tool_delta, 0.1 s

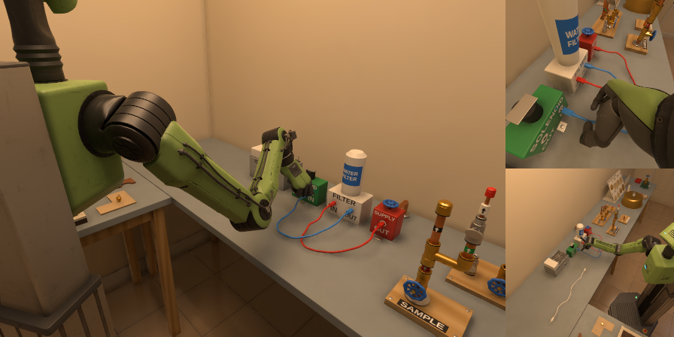R 164 482 912, 7 88 48, 65 32 -69, 15, tips 17 26 107, 17 68 108, 6 44 74, -10 40 66. Base. Camera 567, 0 40 92, 100 0 0

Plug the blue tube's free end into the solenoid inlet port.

R495495490500501499499t500500500i500500500m500500500r500500500 B500500500
